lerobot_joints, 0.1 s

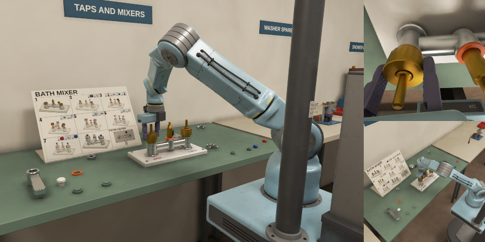R joints -50 51 -57 96 29 71 130, 580 148 105, 0 0 -100, 14 -99 0, 47. Torso joints 532. Base. Camera -388 697 397, 80 -56 -21, -57 -82 1
{"j1.pos": -50.2, "j2.pos": 50.9, "j3.pos": -56.6, "j4.pos": 95.8, "j5.pos": 28.5, "j6.pos": 71.3, "j7.pos": 129.9, "grip.pos": 66, "t1.pos": 531.8, "forward.pos": 0.0, "left.pos": 0.0, "turn_left.pos": 0.0}

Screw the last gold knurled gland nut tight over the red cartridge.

{"j1.pos": -54.7, "j2.pos": 54.7, "j3.pos": -64.6, "j4.pos": 97.9, "j5.pos": 32.9, "j6.pos": 76.4, "j7.pos": 151.5, "grip.pos": 52, "t1.pos": 531.8, "forward.pos": 0.0, "left.pos": 0.1, "turn_left.pos": 0.0}
